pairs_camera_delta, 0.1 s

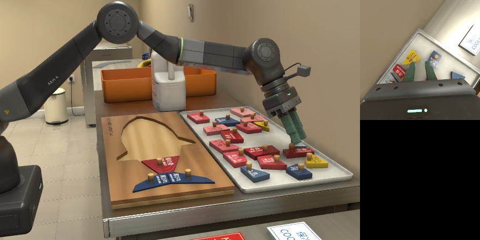R 296 42 972, 42 91 -2, -59 25 -77, 27. Base. Camera 417, -2 -95 -30

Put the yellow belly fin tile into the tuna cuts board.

position x=+26 y=+11 z=+6 rotation rx=-0.2 ry=-2.7 rz=-1.6 | base forward=+0 left=+0 turn_left=+0.0
